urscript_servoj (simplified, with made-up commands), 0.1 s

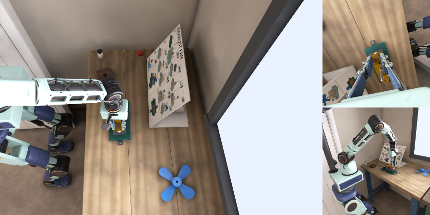R joints 56 47 57 104 -48 57 -62, 504 -123 110, 1 -1 -100, -99 11 -1, 27. Torso joints 355. Base. Camera 568 -545 1058, 12 46 -88, 99 -11 8
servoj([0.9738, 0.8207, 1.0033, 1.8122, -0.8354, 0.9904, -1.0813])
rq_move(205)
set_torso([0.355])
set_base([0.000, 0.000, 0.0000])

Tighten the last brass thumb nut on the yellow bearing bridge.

servoj([0.9552, 0.8007, 0.9715, 1.8119, -0.8061, 0.9736, -0.9611])
rq_move(211)
